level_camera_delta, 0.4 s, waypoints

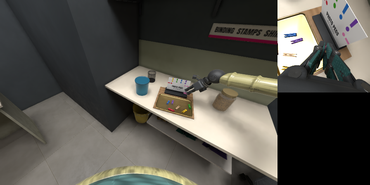R 407 507 632, -30 85 44, 86 5 50, 7. Camera 622, 0 64 77, 100 0 0

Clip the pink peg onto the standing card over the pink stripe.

R553489520510456510493
